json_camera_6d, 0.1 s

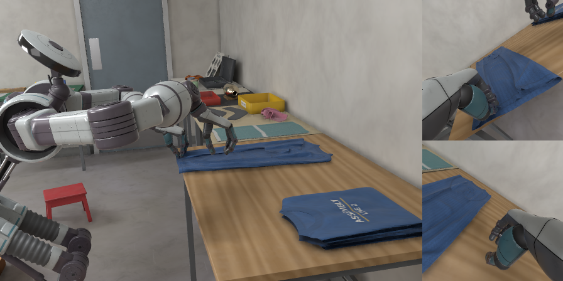R 32 33 1570, 5 96 29, 99 -9 10, 30, tips 21 32 153, 30 83 155, 6 83 154. L -142 60 1876, 25 92 29, -96 28 -6, 0, tips 20 -51 152, 31 -63 155, 7 -63 154. Base. Camera 608, -5 -96 -28
{"right": {"position": [0.032, 0.033, 1.570], "rotation": [-0.121, -0.284, 0.951, 0.991, -0.085, 0.101], "gripper": 0.030, "thumb": [0.021, 0.032, 0.153], "index": [0.030, 0.083, 0.155], "middle": [0.006, 0.083, 0.154]}, "left": {"position": [-0.142, 0.060, 1.876], "rotation": [0.137, 0.264, -0.955, -0.958, 0.281, -0.060], "gripper": 0.000, "thumb": [0.020, -0.051, 0.152], "index": [0.031, -0.063, 0.155], "middle": [0.007, -0.063, 0.154]}, "base": [0.000, 0.000, 0.000]}

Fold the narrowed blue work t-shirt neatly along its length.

{"right": {"position": [0.032, 0.033, 1.570], "rotation": [-0.121, -0.284, 0.951, 0.991, -0.085, 0.101], "gripper": 0.031, "thumb": [0.021, 0.032, 0.153], "index": [0.030, 0.084, 0.154], "middle": [0.006, 0.083, 0.154]}, "left": {"position": [-0.142, 0.060, 1.876], "rotation": [0.137, 0.264, -0.955, -0.958, 0.281, -0.060], "gripper": 0.026, "thumb": [0.021, -0.031, 0.153], "index": [0.030, -0.084, 0.155], "middle": [0.006, -0.084, 0.155]}, "base": [0.000, 0.000, 0.000]}
